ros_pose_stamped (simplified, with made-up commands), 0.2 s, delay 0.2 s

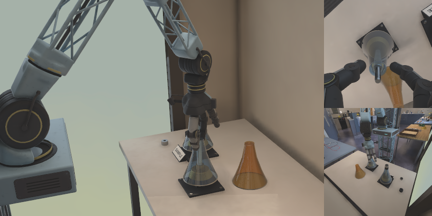R 613 202 181, 0 0 -100, 59 81 0, 49, tips 0 -37 176, 30 119 161, 0 35 178, -30 120 161. Base. Camera 151 -1280 902, 21 91 -36, 97 -25 -7
pose: {position: {x: 0.6133, y: 0.2017, z: 0.1813}, orientation: {x: 0.309, y: 0.951, z: 0.000, w: 0.001}}
gripper: {position: 0.0485}
thumb: {thumb_x: 0.0000, thumb_y: -0.0370, thumb_z: 0.1756}
index: {index_x: 0.0303, index_y: 0.1194, index_z: 0.1613}
middle: {middle_x: 0.0000, middle_y: 0.0348, middle_z: 0.1778}
ring: {ring_x: -0.0303, ring_y: 0.1199, ring_z: 0.1610}
base: {forward: 0.0000, left: 0.0000, turn_left: 0.000}

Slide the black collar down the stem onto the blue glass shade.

pose: {position: {x: 0.6157, y: 0.2123, z: 0.2641}, orientation: {x: 0.323, y: 0.946, z: 0.001, w: 0.002}}
gripper: {position: 0.0488}
thumb: {thumb_x: 0.0000, thumb_y: -0.0371, thumb_z: 0.1756}
index: {index_x: 0.0303, index_y: 0.1239, index_z: 0.1572}
middle: {middle_x: 0.0000, middle_y: 0.0349, middle_z: 0.1778}
ring: {ring_x: -0.0303, ring_y: 0.1239, ring_z: 0.1570}
base: {forward: -0.0001, left: 0.0000, turn_left: 0.000}
